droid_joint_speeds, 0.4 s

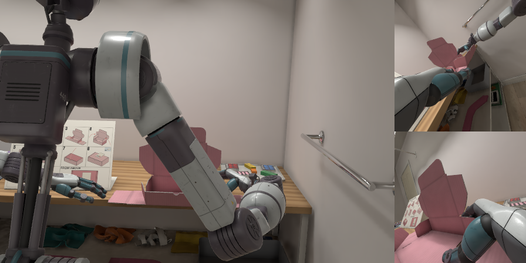R joints 18 32 22 87 112 -76 -33, 562 -422 829, 3 86 -51, 89 21 40, 84, tips 36 7 153, 30 113 154, 6 109 154. L joints 69 65 -98 137 -9 -27 54, 404 57 800, 25 -27 -93, -44 82 -36, 32, tips 88 -108 107, 43 -154 139, 8 -168 145. Torso joints 475. Base. Camera -930 -379 1329, 98 1 -17, 2 -100 3

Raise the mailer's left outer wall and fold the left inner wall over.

[0.00, 0.00, 0.00, 0.00, 0.00, 0.00, 0.00, 0.30, 0.000, 0.000, 0.000, 0.000, 0.000, 0.000, 0.000, 0.000, 0.000, -0.35, -0.20, 0.17, -0.32, -0.41, 0.17, 0.23, 0.78, 0.005, 0.003, 0.002, 0.001, -0.007, -0.003, 0.000, -0.006, -0.003, -0.001, 0.000, 0.000, 0.000]
